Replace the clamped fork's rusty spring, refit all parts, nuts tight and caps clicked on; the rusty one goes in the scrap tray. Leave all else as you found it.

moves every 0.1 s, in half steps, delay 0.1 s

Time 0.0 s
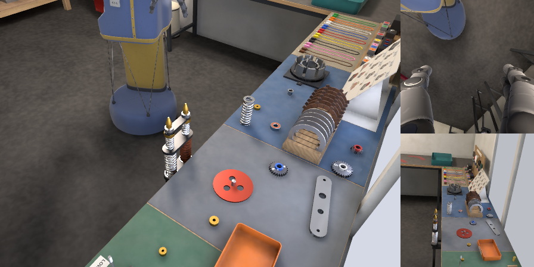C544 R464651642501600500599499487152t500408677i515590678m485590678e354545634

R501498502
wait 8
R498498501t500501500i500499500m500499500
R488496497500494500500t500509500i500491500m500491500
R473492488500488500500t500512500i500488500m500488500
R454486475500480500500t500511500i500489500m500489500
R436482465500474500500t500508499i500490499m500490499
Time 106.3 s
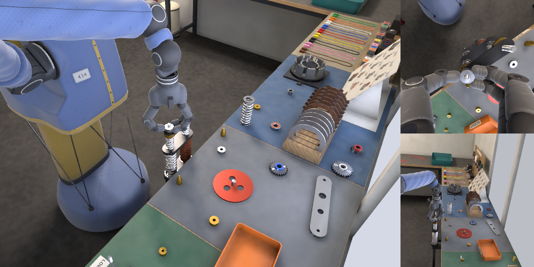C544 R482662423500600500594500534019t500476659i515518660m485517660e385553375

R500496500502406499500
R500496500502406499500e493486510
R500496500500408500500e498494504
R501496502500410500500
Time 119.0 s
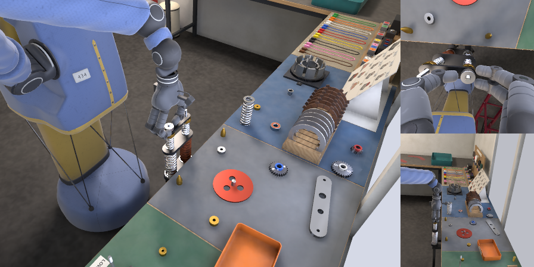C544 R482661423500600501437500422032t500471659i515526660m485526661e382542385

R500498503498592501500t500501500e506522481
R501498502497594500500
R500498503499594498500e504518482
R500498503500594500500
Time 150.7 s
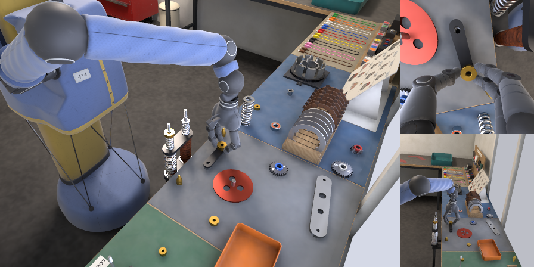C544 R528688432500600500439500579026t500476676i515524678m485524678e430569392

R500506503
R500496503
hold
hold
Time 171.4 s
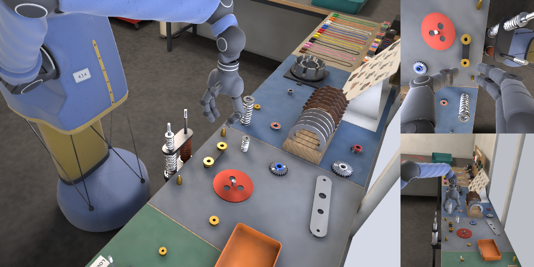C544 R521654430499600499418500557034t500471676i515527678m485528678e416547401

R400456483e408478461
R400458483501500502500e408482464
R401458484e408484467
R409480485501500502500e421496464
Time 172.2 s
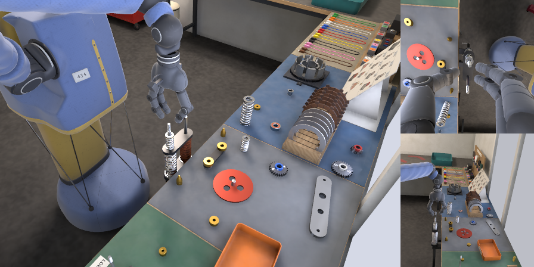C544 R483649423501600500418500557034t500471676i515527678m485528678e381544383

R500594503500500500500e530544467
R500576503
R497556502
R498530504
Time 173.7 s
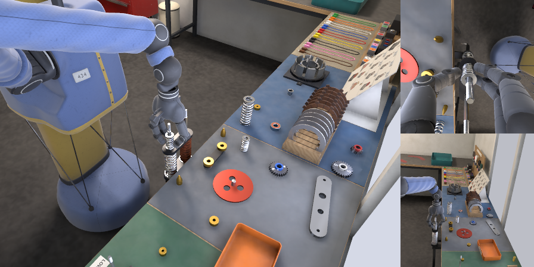C544 R482674423500600500418500557024t500476676i515523678m485522678e388555375

Rt500504500i500496500m500495500
Rt500501500i500501500m500499500
Rt500504498i500497499m500496498
Rt500509497i500494498m500493497
Rt500511495i500491497m500491496
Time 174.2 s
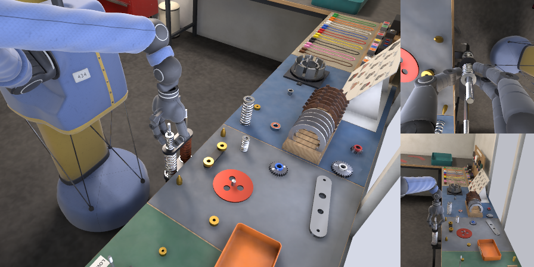C544 R482674423500600500418500557019t500478676i515521678m485519678e388555375

Rt500511496
R500488503t500511496m500491497
R500472503
R500450503
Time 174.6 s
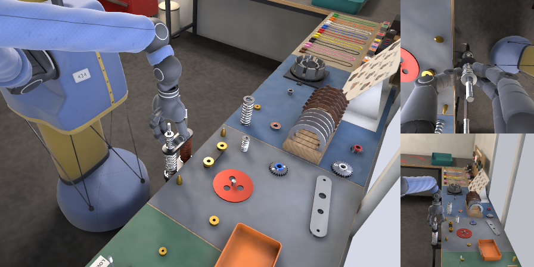C544 R482672423500600500418500557017t500480676i515520678m485519678e388555375

R500428503e476468521
R501412504
R499410506
R500410503
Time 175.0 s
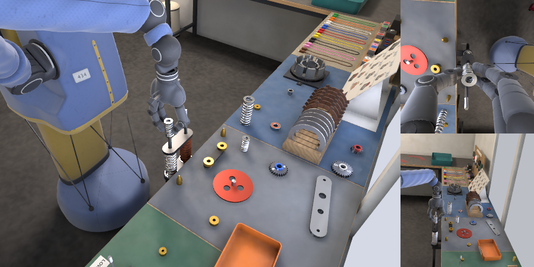C544 R482656423500600500418500557017t500480676i515520678m485519678e383548379

R502412499e480464533
R511432484e489470528
R523468460
R533508440
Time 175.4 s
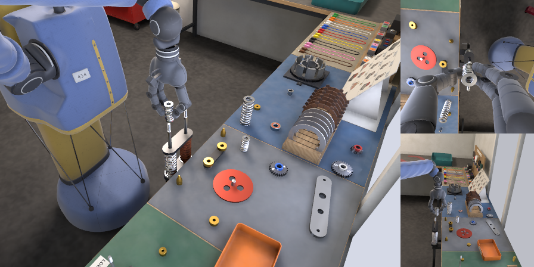C544 R484640420500600500418500557017t500480676i515520678m485519678e378541385

R537542430
R539558428
R539564428e533536478
R539564428e534536479
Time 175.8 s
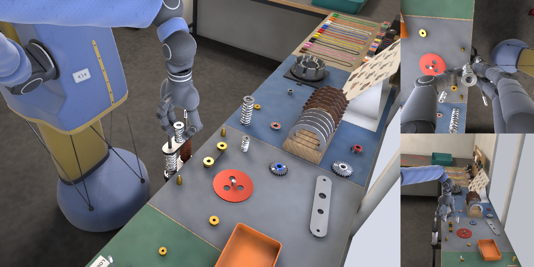C544 R492650404499600501418499557017t500480676i515520678m485519678e384546382

R540562430e535538476
R537564432
R535570434
R529576446
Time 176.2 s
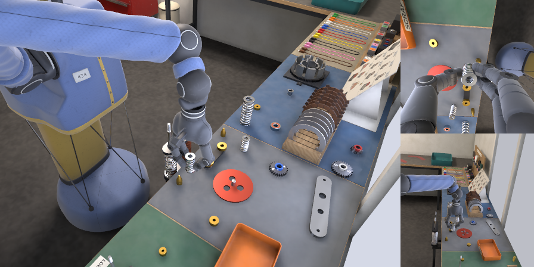C544 R501665387499600501418499557017t500480676i515520678m485519678e392554378

R519584466
R511574484e521562462
R503554498e512558463
R500530503
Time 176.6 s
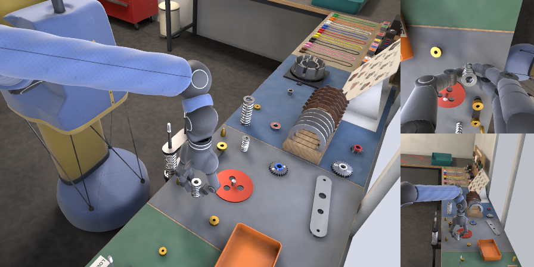C544 R505682380499600500418499557017t500480676i515520678m485519678e398565371

R500510503
hold
hold
hold
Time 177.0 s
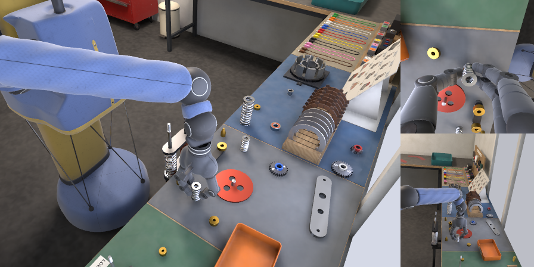C544 R505685380500600500418500557017t500480676i515520678m485519678e399569369

hold
R500500503
R500504503
R500506503
R498506504
R498506504
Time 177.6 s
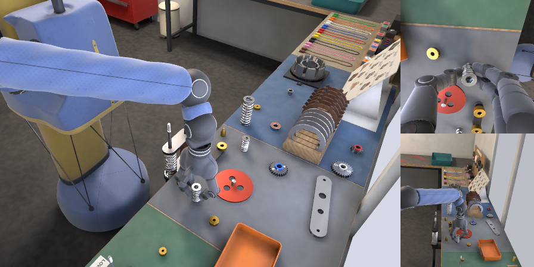C544 R505687380500600500418500557017t500480676i515520678m485519678e399570368

R500506503
R500506503
R500504503
R500496503
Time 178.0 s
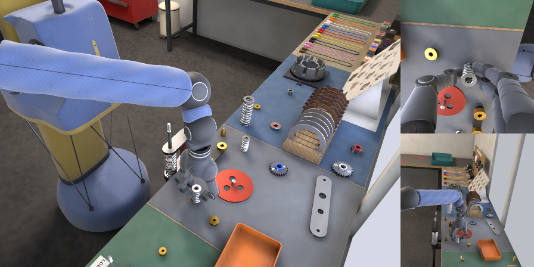C544 R505688380500600500418500557017t500480676i515519677m485518678e399571368

hold
hold
hold
hold
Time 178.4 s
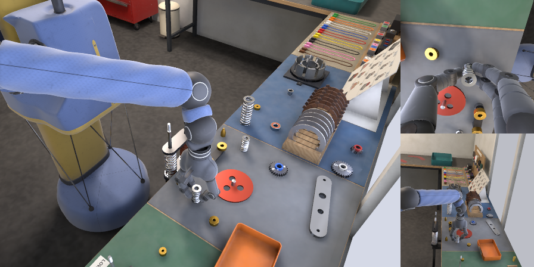C544 R505688380500600500418500557017t500480676i515519677m485519678e400571368

hold
Rt500506498i500495498m500495498
Rt500501500i500499500m500499500
Rt500499500i500501500m500501500
Rt500497500i500503500m500503500
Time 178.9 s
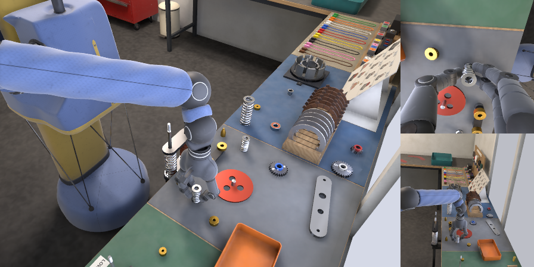C544 R505688380500600500418500557019t500478676i515520678m485519678e399571368

Rt500496500i500504500m500504500
Rt500493500i500508500m500509500
Rt500485500i500515500m500516500
Rt500485500i500515500m500515500
Rm500511500
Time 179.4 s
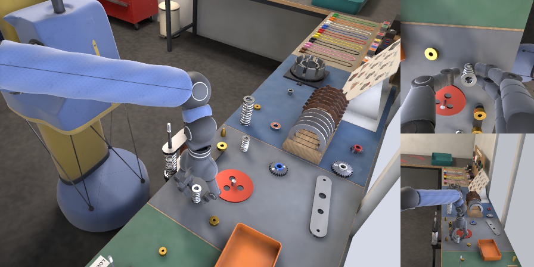C544 R505688380500600500418500557035t500470676i515528678m485528678e399571368

hold
hold
hold
R498490504
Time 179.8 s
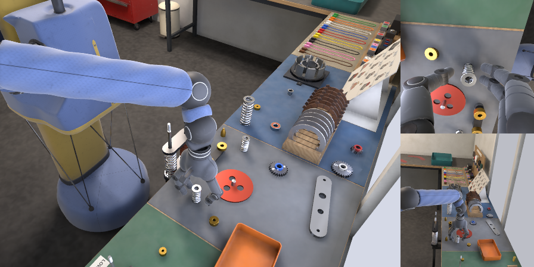C544 R505688380500600500418500557057t500460676i515539678m485539678e399571368

R498474504
R500452503
R500430503
R497416510
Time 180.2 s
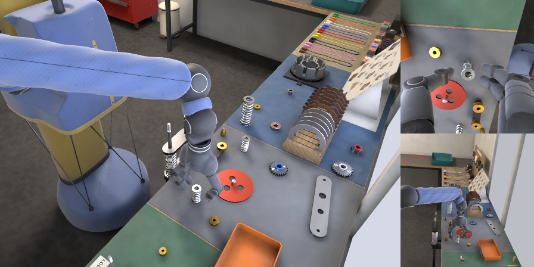C544 R505681380500600500418500557057t500460676i515539678m485539678e398568369

R492414526e492458529
R486420545
R479430568
R472440583
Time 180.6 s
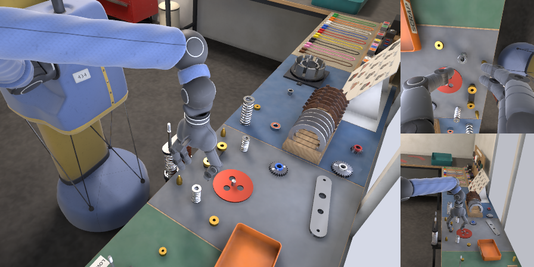C544 R503663387500600500418501557057t500460676i515539678m485539678e394559374

R470446590e484456532
R469450593e482442546
R471450594e484454539
R471450594e488468527
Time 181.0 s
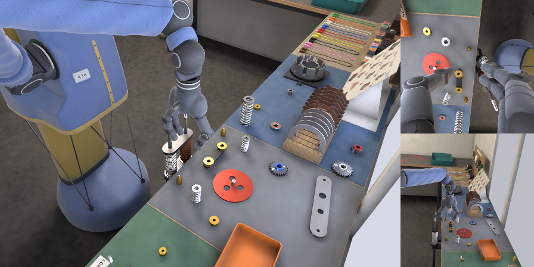C544 R496652407500600499418501557057t500460676i515539678m485539678e389549382

R469452593
R471464589
R475490584
R480526567
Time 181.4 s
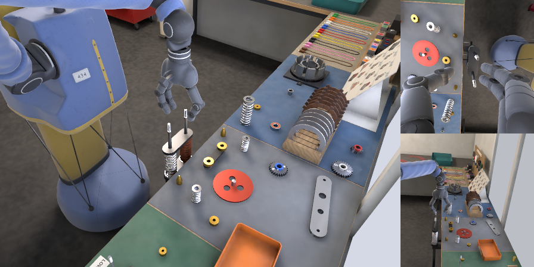C544 R490643426501600499418501557057t500460676i515539678m485539678e386542387

R489568536e523528480
R497594510
R500602503
R500602503e535552464
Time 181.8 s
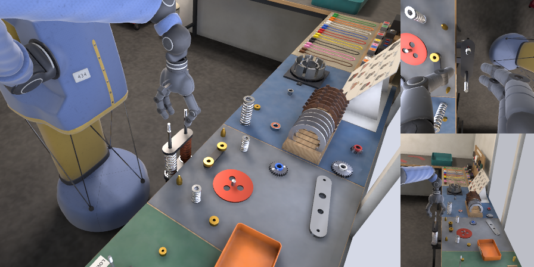C544 R488659433500600500418500557057t500460676i515539678m485539678e391546385

R498594504e532546473
R498578504e528550471
R498556504e524550469
R500532503e513534478
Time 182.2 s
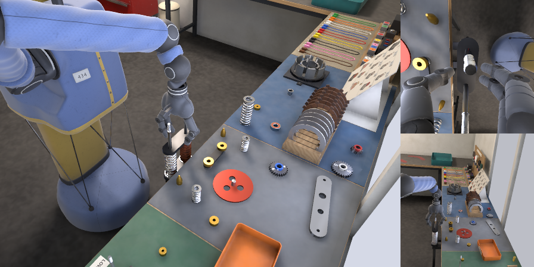C544 R488679433500600500418500557057t500460676i515539678m485539678e399557379

R498512501e504516489
hold
hold
hold
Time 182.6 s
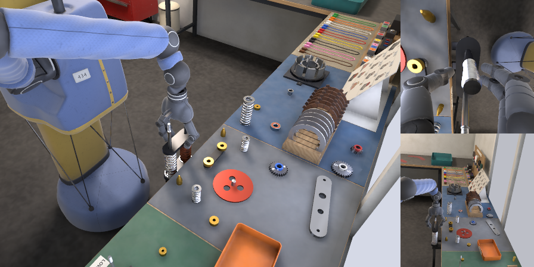C544 R488682433500600500418500557057t500460676i515539678m485539678e400561376

hold
Rt500505500i500496500m500495500
hold
Ri500495500m500495500
Rt500505500i500496500m500495500
Rt500505500i500496500m500495500
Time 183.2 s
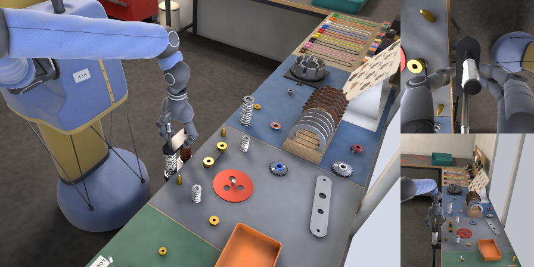C544 R488682433500600500418500557048t500464676i515535678m485534678e400561376

Rt500499500i500496500m500495500
Rt500501500i500501500m500499500
Rt500511497i500493498m500492497
Rt500524493i500485496m500484495
Rt500533488i500477493m500476492
R500490503t500531488
R500472503t500531488i500477493m500475492
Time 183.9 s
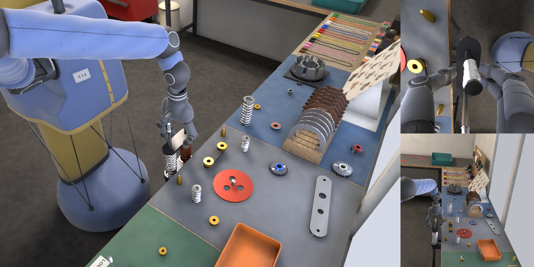C544 R488682433500600500418500557042t500468676i515532677m485532678e400561376

R500448503
R498426504
R499408506e473460520
R500402503e472456526
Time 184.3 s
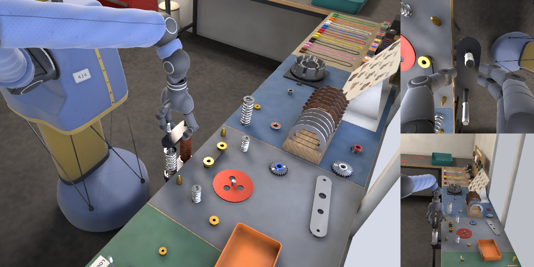C544 R488671433500600500418500557041t500468676i515532677m485532678e397557377

R500402503e473458528
R500408503e476462528
R513418500e484458539
R538444494e505454554
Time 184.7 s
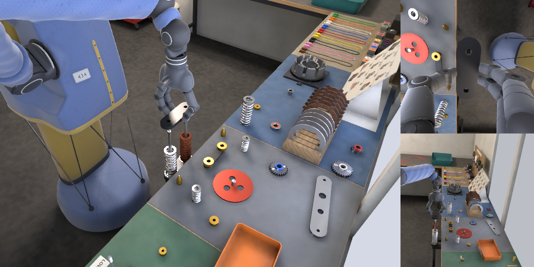C544 R488651433500600500418500557041t500468676i515532677m485532678e390547383

R562476489e534472549
R576514485e559506526
R583544478e574528512
R583558478
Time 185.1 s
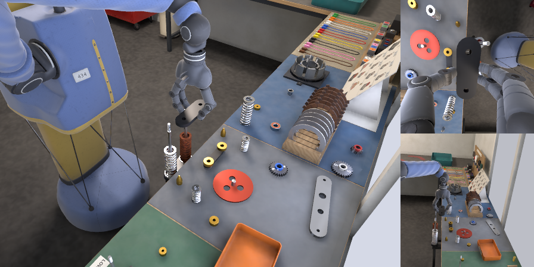C544 R503649429499600500418499557041t500468676i515532677m485532678e397542393

R574568482e578556491
R562578486
R547586490
R529592496
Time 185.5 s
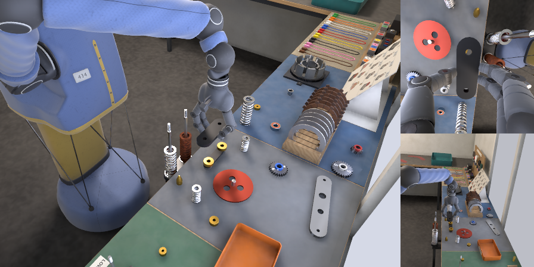C544 R518666424499600500418499557041t500468676i515532677m485532678e413552393

R513580500
R502560503e521534484
R500532503
R498508504
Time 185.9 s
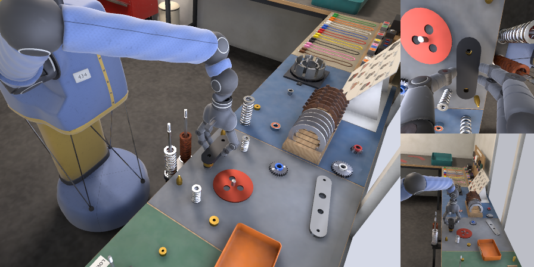C544 R521683424500600500418500557041t500468676i515532677m485532678e421562389

hold
hold
hold
R500498503
R498502501
